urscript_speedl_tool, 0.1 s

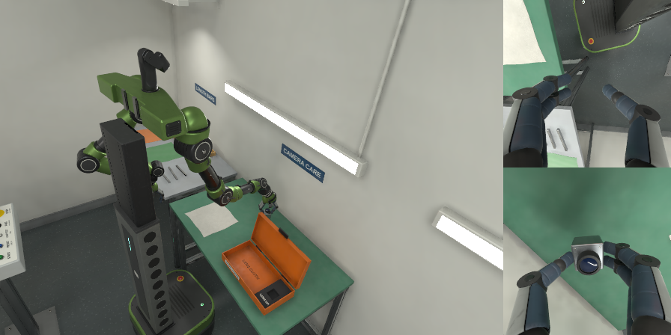R 192 1338 1473, 1 100 0, -99 1 -12, 38, tips 0 -26 144, 12 29 146, -12 29 146. L -494 1254 1423, 15 99 7, -90 17 -40, 46, tips 0 32 145, 12 -31 147, -12 -31 147. Base. Camera 2225, 4 56 83, 100 -7 0

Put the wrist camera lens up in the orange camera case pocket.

speedl(in_tool([0.082, 0.197, -0.070, -0.11, -0.02, 0.49]), a=5) # right
rq_move(209) # right
set_thumb([0.000, 0.000, 0.000]) # right
set_index([0.000, 0.000, 0.000]) # right
set_middle([0.000, 0.000, 0.000]) # right
speedl(in_tool([0.000, 0.000, 0.000, 0.00, 0.00, 0.00]), a=5) # left
rq_move(163) # left
set_thumb([0.000, 0.000, 0.000]) # left
set_index([0.000, 0.000, 0.000]) # left
set_middle([0.000, 0.000, 0.000]) # left
set_base([0.000, 0.000, 0.00])
